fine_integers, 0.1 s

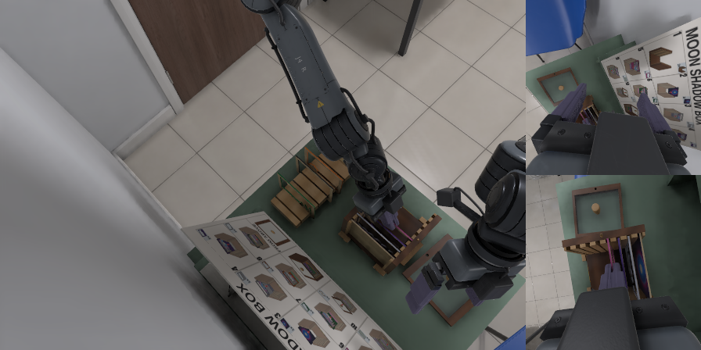R 368 213 113, 0 48 -88, 100 0 0, 2. L 476 363 351, 44 12 -89, 78 -55 31, 94. Base. Camera 668 272 1039, -18 -33 -93, -73 68 -10
36830,21348,11336,-19385,-19485,-4918,197,47597,36254,35060,25823,14298,6907,9400,0,0,0

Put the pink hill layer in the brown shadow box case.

36834,21249,10636,-19408,-19491,-4936,0,47615,36236,35064,25816,14293,6907,9400,-1,8,2
